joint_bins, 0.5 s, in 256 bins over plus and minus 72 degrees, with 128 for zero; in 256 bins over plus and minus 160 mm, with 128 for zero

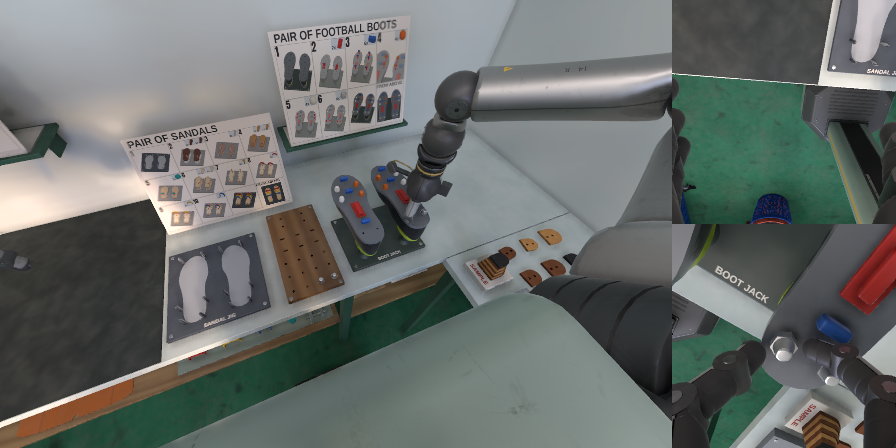R joints 124 64 -133 118 -73 7 -168, 441 -367 150, 0 0 -100, 61 -79 0, 24, tips 0 -21 145, 23 103 128, 0 20 146, -23 103 129. L joints -15 133 16 109 -71 37 -142, 453 424 333, 0 0 -100, 0 -100 0, 126, tips 0 76 145, 23 -74 147, 0 -74 147, -23 -74 147. Torso joints 760. Base. Head -21 53. Camera 123 -27 660, 56 -22 -80, -36 -93 0

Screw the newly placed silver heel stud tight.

128 128 128 128 128 128 128 0 128 136 127 128 128 128 128 110 121 128 128 127 128 128 128 128 128 128 128 255 128 128 128 128 128 128 128 128 128 128 128 128 128 128 128 128 128 128
